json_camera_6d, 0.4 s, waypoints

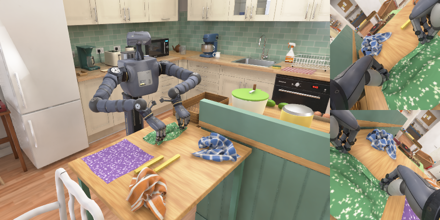R -24 159 1261, 8 91 42, 84 16 -51, 0, tips 16 43 124, 25 51 126, 5 51 125, -13 47 122, -28 49 109. L 99 108 1375, 0 94 33, -55 -28 79, 0, tips 14 -43 124, 20 -49 125, 4 -53 126, -12 -47 122, -28 -49 109. Base. Camera 679, -2 -92 -40
{"right": {"position": [-0.024, 0.159, 1.261], "rotation": [0.531, -0.394, 0.750, 0.843, 0.158, -0.515], "gripper": 0.000, "thumb": [0.016, 0.043, 0.124], "index": [0.025, 0.051, 0.126], "middle": [0.005, 0.051, 0.125], "ring": [-0.013, 0.047, 0.122], "little": [-0.028, 0.049, 0.109]}, "left": {"position": [0.099, 0.108, 1.375], "rotation": [-0.836, 0.181, -0.517, -0.548, -0.280, 0.788], "gripper": 0.000, "thumb": [0.014, -0.043, 0.124], "index": [0.020, -0.049, 0.125], "middle": [0.004, -0.053, 0.126], "ring": [-0.012, -0.047, 0.122], "little": [-0.028, -0.049, 0.109]}, "base": [0.000, 0.000, 0.000]}

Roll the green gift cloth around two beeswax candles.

{"right": {"position": [-0.030, 0.147, 1.263], "rotation": [0.529, -0.392, 0.752, 0.840, 0.115, -0.531], "gripper": 0.000, "thumb": [0.019, 0.072, 0.110], "index": [0.019, 0.034, 0.118], "middle": [0.005, 0.044, 0.122], "ring": [-0.013, 0.047, 0.122], "little": [-0.028, 0.049, 0.109]}, "left": {"position": [0.093, 0.098, 1.378], "rotation": [-0.837, 0.178, -0.517, -0.546, -0.239, 0.803], "gripper": 0.000, "thumb": [0.019, -0.071, 0.110], "index": [0.019, -0.033, 0.117], "middle": [0.005, -0.042, 0.121], "ring": [-0.012, -0.047, 0.122], "little": [-0.028, -0.049, 0.109]}, "base": [0.000, 0.000, 0.000]}
